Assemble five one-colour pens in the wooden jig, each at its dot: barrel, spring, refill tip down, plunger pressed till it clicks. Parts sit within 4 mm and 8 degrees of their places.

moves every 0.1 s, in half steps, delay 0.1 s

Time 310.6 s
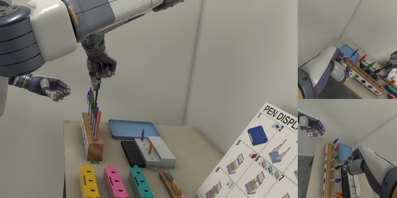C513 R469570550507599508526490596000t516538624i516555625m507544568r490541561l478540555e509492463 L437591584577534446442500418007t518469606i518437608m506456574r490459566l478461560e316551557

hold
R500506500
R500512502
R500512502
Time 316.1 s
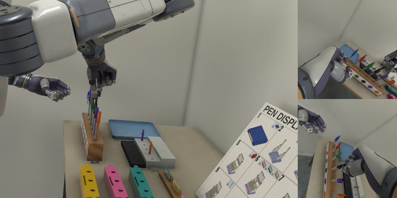C513 R469577550507599508526490596004t515533624i516559625m507543574r490540566l478539560e510497465 L437591584577534446442500418007t518469606i518437608m506456574r490459566l478461560e316551557

Rt500503501i500497500
Rt500503501
Rt500501500i500497500l501500500
Rt500502500i500499500
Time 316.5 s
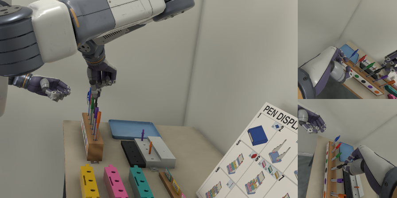C513 R469577550507599508526490596000t515536625i516556626m507543574r490540566l478539560e510497465 L437591584577534446442500418007t518469606i518437608m506456574r490459566l478461560e316551557

Ri500500499
Rt500503500
hold
Rt500502499
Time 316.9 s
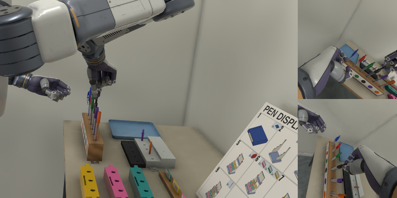C513 R469577550507599508526490596000t515537625i516556625m507543574r490540566l479539560e510497465 L437591584577534446442500418007t518469606i518437608m506456574r490459566l478461560e316551557

hold
R500494500i500499500
R500486500
R500480498t501504499i501497499l500500499
